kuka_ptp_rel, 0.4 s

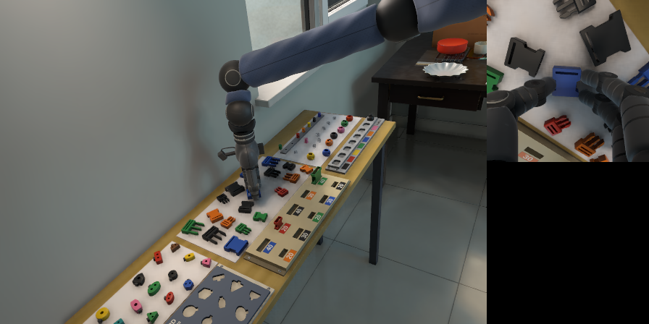R joints 64 36 -79 68 -78 -18 170, 859 -330 26, -1 0 -100, 62 -79 0, 31, tips 0 -28 177, 15 26 179, -15 26 179. Torso joints 866. Base. Camera 304 387 691, 53 -66 -53, -83 -54 -16

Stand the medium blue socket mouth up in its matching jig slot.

PTP_REL {A1 -2.29, A2 4.68, A3 2.43, A4 6.70, A5 5.71, A6 -0.05, A7 -1.64}
GRIP(42.2)
SET_thumb({thumb_x 0.0, thumb_y -5.5, thumb_z 0.2})
SET_index({index_x 0.0, index_y 3.5, index_z 0.2})
SET_middle({middle_x 0.0, middle_y 5.3, middle_z 0.2})
